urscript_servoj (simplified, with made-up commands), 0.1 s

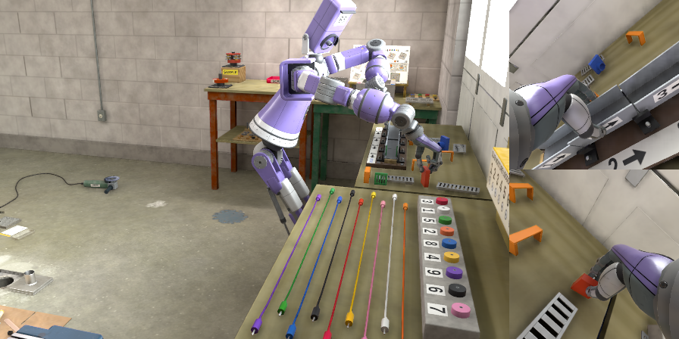R joints 117 65 -111 58 120 -42 -33, 586 -497 951, 0 0 -100, 97 23 0, 13, tips 15 32 125, 24 60 126, 6 60 125, -10 40 66. L joints 135 31 -124 128 51 -71 107, 456 73 971, 2 6 -100, -100 1 -2, 48, tips 15 -13 124, 24 -76 126, 6 -76 125, -10 -43 56. Torso joints 449. Base. Camera 485 -2306 1499, -28 91 -31, 96 29 0
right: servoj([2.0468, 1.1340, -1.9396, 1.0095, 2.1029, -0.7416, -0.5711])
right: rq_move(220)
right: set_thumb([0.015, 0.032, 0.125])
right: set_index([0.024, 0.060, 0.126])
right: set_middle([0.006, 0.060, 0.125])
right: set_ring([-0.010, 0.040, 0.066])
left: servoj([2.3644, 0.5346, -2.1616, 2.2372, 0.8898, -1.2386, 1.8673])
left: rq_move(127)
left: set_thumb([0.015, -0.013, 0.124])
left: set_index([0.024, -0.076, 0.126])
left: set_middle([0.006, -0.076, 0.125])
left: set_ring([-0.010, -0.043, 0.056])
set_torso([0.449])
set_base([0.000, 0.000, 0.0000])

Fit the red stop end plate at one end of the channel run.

right: servoj([2.0461, 1.1338, -1.9391, 1.0085, 2.1042, -0.7424, -0.5724])
right: rq_move(255)
right: set_thumb([0.016, 0.036, 0.123])
right: set_index([0.024, 0.057, 0.125])
right: set_middle([0.006, 0.058, 0.125])
left: servoj([2.3491, 0.5287, -2.1644, 2.2356, 0.8731, -1.2433, 1.8779])
left: rq_move(165)
left: set_thumb([0.016, -0.034, 0.121])
left: set_index([0.024, -0.067, 0.124])
left: set_middle([0.006, -0.064, 0.122])
